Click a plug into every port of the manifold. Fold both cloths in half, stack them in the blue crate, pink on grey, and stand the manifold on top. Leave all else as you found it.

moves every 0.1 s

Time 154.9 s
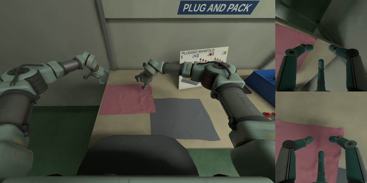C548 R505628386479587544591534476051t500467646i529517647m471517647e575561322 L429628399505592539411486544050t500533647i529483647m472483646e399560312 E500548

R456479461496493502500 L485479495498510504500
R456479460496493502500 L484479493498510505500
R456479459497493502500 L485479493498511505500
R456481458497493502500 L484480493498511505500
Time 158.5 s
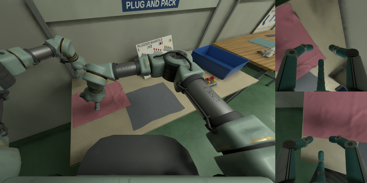C548 R439609327461590517592540500051t500467646i529517647m471517647e532550323 L405609392500594533453471584050t500533647i529483647m472483646e387546303 E500548

hold
hold
hold
hold
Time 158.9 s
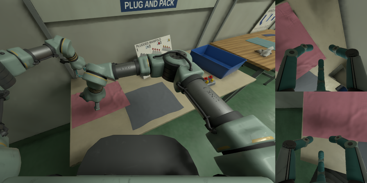C548 R439609328461590517592540500051t500467646i529517647m471517647e533550322 L405609392500594533453471584050t500533647i529483647m472483646e388546304 E500548

hold
hold
hold
hold
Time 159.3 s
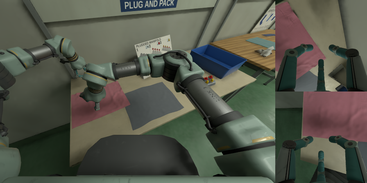C548 R439609327461590517592540500051t500467646i529517647m471517647e532550322 L405609392500594533453471584050t500533647i529483647m472483646e387546304 E500548

hold
hold
B498505501
B493516503
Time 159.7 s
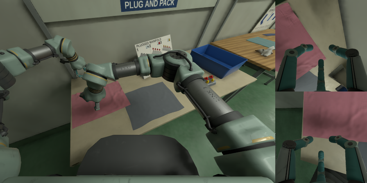C548 R439609327460590517592540500051t500467646i529517647m471517647e532550322 L405609391500595533453471584050t500533647i529483647m472483646e387546304 E500548

B488527505
B487529506
B491522505
hold
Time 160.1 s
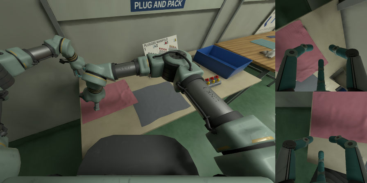C548 R440609328462591518592539500051t500467646i529517647m471517647e536550324 L406609392501594533453471583050t500533647i529483647m472483646e391546306 E500548

hold
hold
hold
hold
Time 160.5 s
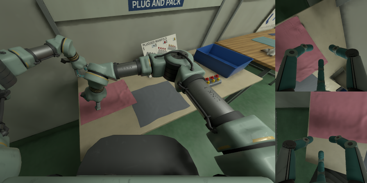C548 R439609327460590517591541499051t500467646i529517647m471517647e531550322 L405609392499595533454471584050t500533647i529483647m472483646e386545303 E500548

hold
hold
hold
hold
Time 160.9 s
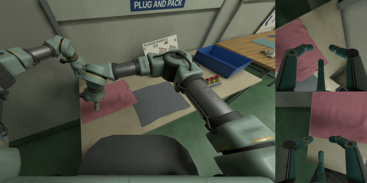C548 R440609328461591517592539500051t500467646i529517647m471517647e533550323 L406609392500594533453471583050t500533647i529483647m472483646e388546304 E500548

hold
hold
R505498500498500496500 L506498500499500500500
R508498503497501492500 L511498502498501501500
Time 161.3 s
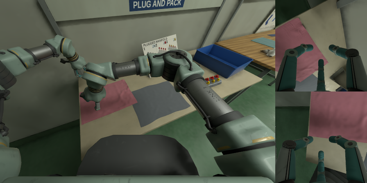C548 R440609328463592516593537499051t500467646i529517647m471517647e532549322 L406609392500595532453472584050t500533647i529483647m472483646e387546304 E500548

R514499507495501488500 L520499505497501501500
R518501509493501486500 L525501508497501502500
R521506509492502484500 L529507509496501502500
R521514509493502483500 L529515509496501502500
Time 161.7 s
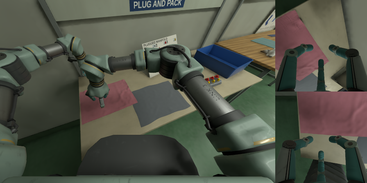C548 R447611331482598508598519495051t500467646i529517647m471517647e529545321 L415611395498596527455475586050t500533647i529483647m472483646e396546310 E500548

R519528508493501485500 L526527508496501501500
R516539507494501487500 L522538506497501501500
R513546505496501491500 L517546504
R510546503498501494500 L513546503499500501500
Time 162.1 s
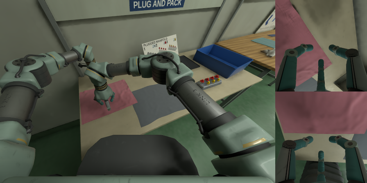C548 R453624334496600501600504493051t500467646i529517647m471517647e523550320 L422624398498597524456478587050t500533647i529483647m472483646e406553316 E500548

R507539502499500496500 L508539501
R505529501 L506528499
R503516500500500499500 L503515498
hold
